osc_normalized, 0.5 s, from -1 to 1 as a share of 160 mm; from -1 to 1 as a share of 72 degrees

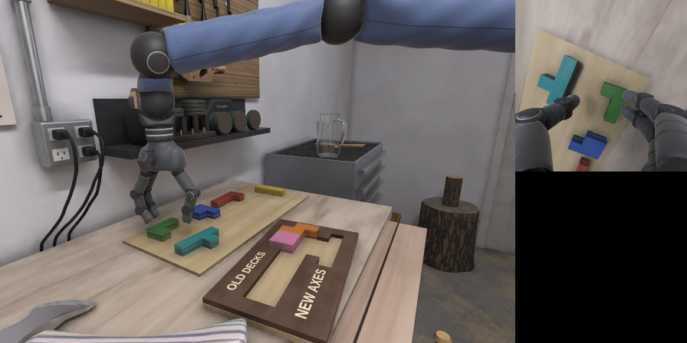R 950 47 71, -1 0 -100, 96 26 -1, 72, tips 0 -48 177, 15 47 178, -15 47 178. Camera 456 491 329, 47 -85 -24, -88 -48 -2

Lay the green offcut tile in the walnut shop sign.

[0.132, 0.031, -0.045, 0.002, -0.004, -0.186, 0.04, 0.000, 0.000, 0.000, 0.000, 0.000, 0.000, 0.000, 0.000, 0.000]
